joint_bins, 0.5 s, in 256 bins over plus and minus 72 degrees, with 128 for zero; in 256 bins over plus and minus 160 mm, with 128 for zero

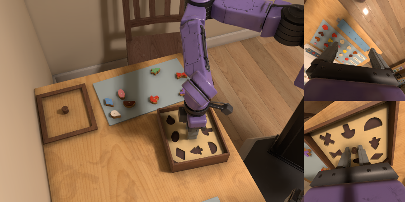R joints 89 82 87 119 -59 -104 119, 425 -352 849, 0 0 -100, 75 66 0, 26. L joints 132 -9 36 53 9 -99 64, 581 4 1028, 0 0 -100, 0 100 0, 94. Torso joints 669. Base. Camera 921 -141 1694, -49 -36 -80, -59 80 0

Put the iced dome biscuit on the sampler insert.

134 131 130 126 138 118 129 70 128 128 128 128 128 128 128 255 128 128 128 128
